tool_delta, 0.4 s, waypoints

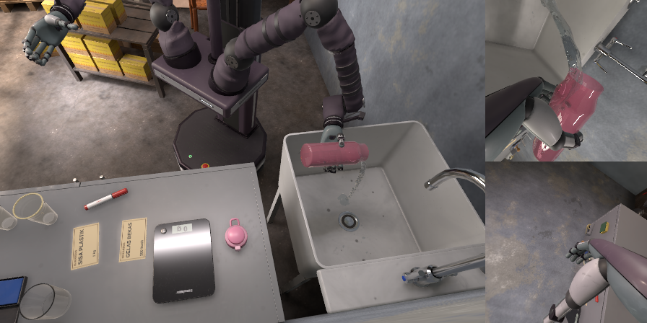R -510 479 672, 58 -15 -80, -78 19 -60, 114, tips 15 -24 137, 21 109 141, 4 109 141, -13 110 136, -28 111 118. L 303 696 442, -26 -59 -77, -3 -79 61, 54, tips 18 -7 140, 22 -73 141, 4 -78 141, -13 -81 136, -28 -77 121. Camera 842, 1 86 52, 100 -2 0

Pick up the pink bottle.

R500500500500500500500 L515515504486521475485t500457490i498528492m501519494r501506499l500502500
